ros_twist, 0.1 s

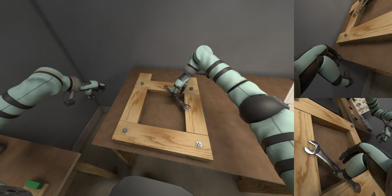R 570 -62 73, 0 0 -100, -64 77 0, 28, tips 13 19 104, 18 60 105, 3 60 105. L 468 337 107, 19 4 -98, -84 53 -14, 19, tips 14 -17 90, 14 -62 92, 5 -36 63. Base. Camera 172 18 458, 66 15 -74, 19 -98 -3

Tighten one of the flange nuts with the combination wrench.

right_twist: {linear: {x: 0.000, y: 0.000, z: 0.000}, angular: {x: 0.00, y: 0.00, z: 0.00}}
right_gripper: {position: 0.028}
right_thumb: {thumb_x: 0.000, thumb_y: 0.000, thumb_z: 0.000}
right_index: {index_x: 0.000, index_y: 0.000, index_z: 0.000}
right_middle: {middle_x: 0.000, middle_y: 0.000, middle_z: 0.000}
left_twist: {linear: {x: 0.000, y: 0.000, z: 0.000}, angular: {x: 0.00, y: 0.00, z: 0.00}}
left_gripper: {position: 0.020}
left_thumb: {thumb_x: 0.000, thumb_y: 0.000, thumb_z: 0.000}
left_index: {index_x: 0.000, index_y: 0.000, index_z: 0.000}
left_middle: {middle_x: 0.000, middle_y: 0.000, middle_z: 0.000}
cmd_vel: {linear: {x: 0.000, y: 0.000}, angular: {z: 0.00}}
